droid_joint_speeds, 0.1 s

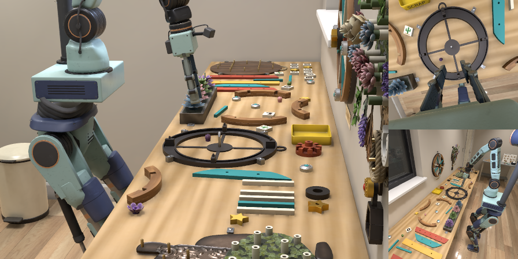R joints 1 12 -26 132 21 30 -45, 389 -143 962, 18 1 -98, 2 -100 -1, 44. Torso joints 372. Base. Camera 647 -1826 1368, -15 95 -29, 99 15 -3

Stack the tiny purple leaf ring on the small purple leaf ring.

[0.54, 0.38, -0.02, -0.46, 0.15, 0.30, -0.64, 0.68, 0.000, 0.000, 0.000, 0.00]
